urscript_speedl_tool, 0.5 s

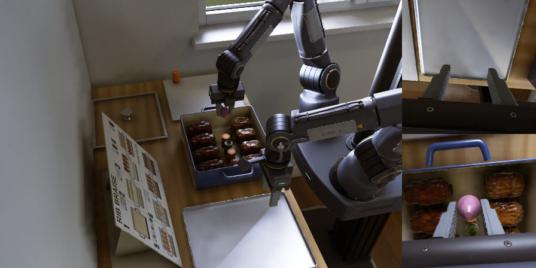R 83 950 1127, -4 98 18, 98 0 21, 32. L 187 893 717, 0 100 0, -21 0 98, 53. Base. Camera 1946, 0 68 73, 100 0 0

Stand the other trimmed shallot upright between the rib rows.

speedl(in_tool([-0.009, -0.003, 0.002, 0.00, 0.00, 0.00]), a=5) # right
rq_move(192) # right
speedl(in_tool([0.000, 0.000, 0.000, 0.00, 0.00, 0.00]), a=5) # left
rq_move(133) # left
set_base([0.000, 0.000, 0.000])
